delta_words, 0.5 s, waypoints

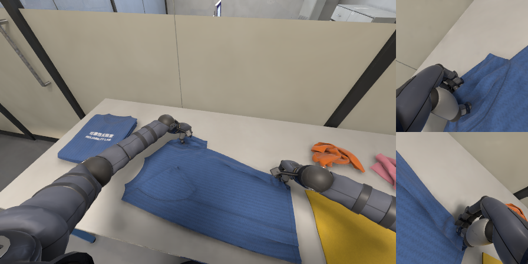R 340 605 332, 0 100 0, 20 0 98, 0, tips 15 45 121, 21 58 126, 4 56 125, -12 51 122, -28 53 109. L -66 641 582, 0 100 0, -52 0 -85, 27, tips 15 -27 124, 21 -69 126, 4 -70 125, -12 -70 122, -28 -72 109. Base. Head 12 45. Camera 1457, 0 71 71, 100 0 0

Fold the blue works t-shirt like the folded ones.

R right 0t504523488i499481492m500493497r500501500l500500500 L left 3 down 2 near 4 tipaway 0 close 27t502475492i499514496m500507498r500506500l500506500 B500500500
